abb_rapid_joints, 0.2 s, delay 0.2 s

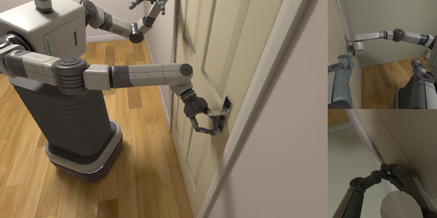R joints 107 9 -101 42 -139 67 -158, 910 -183 919, 72 -47 -51, 69 58 44, 0, tips 0 2 140, 12 4 144, -12 4 143. L joints 52 41 5 109 -66 88 -120, 494 210 1190, 18 -95 -26, -98 -19 3, 126, tips 0 75 145, 12 -74 147, -12 -74 147. Torso joints 156. Camera 897 -684 1506, -24 67 -70, 94 34 1
T_ROB_R: MoveAbsJ [107.4,8.6,-100.6,41.9,-138.5,67.0,-157.9], vmax, fine, tool0;
T_ROB_R: g_MoveTo 0.0;
T_ROB_R: Set_thumb [0.0,2.3,139.8];
T_ROB_R: Set_index [11.5,4.4,143.5];
T_ROB_R: Set_middle [-11.5,4.4,143.5];
T_ROB_L: MoveAbsJ [52.5,40.9,4.9,108.7,-66.5,88.4,-119.6], vmax, fine, tool0;
T_ROB_L: g_MoveTo 126.1;
T_ROB_L: Set_thumb [0.0,75.2,145.4];
T_ROB_L: Set_index [11.5,-74.1,146.5];
T_ROB_L: Set_middle [-11.5,-74.1,146.5];
Set_torso [156.0];

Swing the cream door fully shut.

T_ROB_R: MoveAbsJ [105.8,6.2,-100.2,35.9,-139.2,63.1,-159.4], vmax, fine, tool0;
T_ROB_R: Set_thumb [0.0,-6.6,143.1];
T_ROB_R: Set_index [11.5,11.0,146.0];
T_ROB_R: Set_middle [-11.5,11.1,145.9];
T_ROB_L: MoveAbsJ [52.7,40.9,4.6,108.1,-66.6,88.4,-119.9], vmax, fine, tool0;
